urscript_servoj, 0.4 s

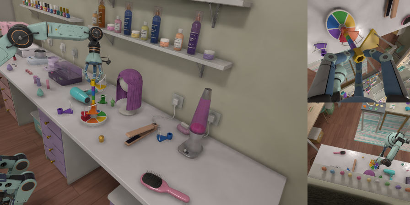R joints 14 32 51 -23 95 108, 517 -234 253, -24 -38 -89, -48 -75 45, 27, tips 0 -21 146, 18 11 146, -19 11 146. Torso joints 145. Base. Camera 63 -1201 693, 62 63 -46, 75 -65 12
servoj([0.2455, 0.5526, 0.8820, -0.3974, 1.6616, 1.8919])
rq_move(207)
set_thumb([0.000, -0.021, 0.146])
set_index([0.018, 0.011, 0.146])
set_middle([-0.019, 0.011, 0.146])
set_torso([0.145])
set_base([0.000, 0.000, 0.0000])

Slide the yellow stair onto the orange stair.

servoj([0.2449, 0.5506, 0.9130, -0.3963, 1.6351, 1.9035])
rq_move(234)
set_thumb([0.000, -0.014, 0.143])
set_index([0.008, 0.006, 0.141])
set_middle([-0.008, 0.006, 0.142])
